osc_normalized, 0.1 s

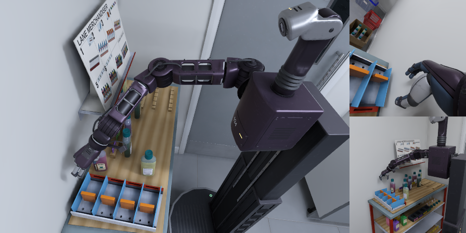R 639 17 218, 22 -14 -96, 65 76 3, 56, tips 13 4 104, 20 73 105, 5 73 105, -8 34 55, -18 32 50. Base. Camera 447 432 954, -15 -66 -73, -99 10 12

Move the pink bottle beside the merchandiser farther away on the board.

[-0.005, -0.032, 0.005, 0.020, 0.017, -0.101, -0.40, 0.000, 0.000, 0.000, 0.000, 0.000, 0.000, 0.000, 0.000, 0.000, 0.000, 0.000, 0.000, 0.000, 0.000, 0.000, 0.000, 0.000, 0.000]
